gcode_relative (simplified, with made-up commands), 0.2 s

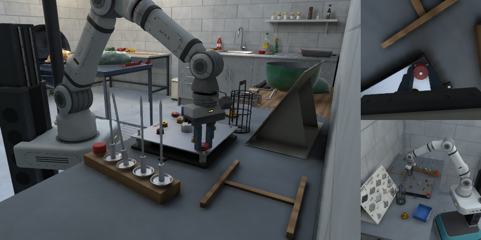R 562 -252 52, 0 0 -100, -77 -64 0, 29. Base. Camera 565 -950 356, -9 94 -31, 99 10 1

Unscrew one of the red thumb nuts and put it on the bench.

G91 G1 X0.0 Y0.0 Z0.0 A0.0 B0.0 C0.5 S43.6
